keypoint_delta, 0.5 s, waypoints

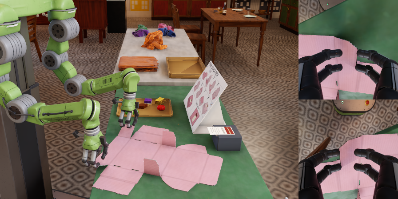R -209 757 1137, 5 99 13, 33 -14 93, 28, tips 18 -24 132, 18 20 131, -18 20 131, -18 -24 131. L -98 758 1449, -4 99 -13, 34 14 93, 28, tips 18 24 132, 18 -20 130, -18 -20 130, -18 24 132. Base. Camera 797, 0 39 92, 100 -1 0

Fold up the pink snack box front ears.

R513474538503500513497501495t500510497i500500500m500500500r500508498 L486474460494499489501501508t500490497i500500500m500500500r500492497 B500500500
